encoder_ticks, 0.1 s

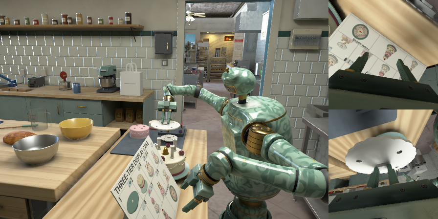R joints 123 62 -98 113 145 -72 -14, 474 -165 229, 11 65 -75, -99 17 0, 23. L joints 105 108 -89 132 115 -69 49, 400 401 134, 51 -28 -81, -3 94 -34, 80. Torso joints 258. Base. Camera 473 1105 637, 1 -97 -26, -100 -1 1
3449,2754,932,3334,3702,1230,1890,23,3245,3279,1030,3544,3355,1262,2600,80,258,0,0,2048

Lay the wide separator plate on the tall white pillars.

3455,2667,934,3346,3647,1302,1960,0,3246,3281,1033,3545,3358,1261,2600,80,257,0,0,2048
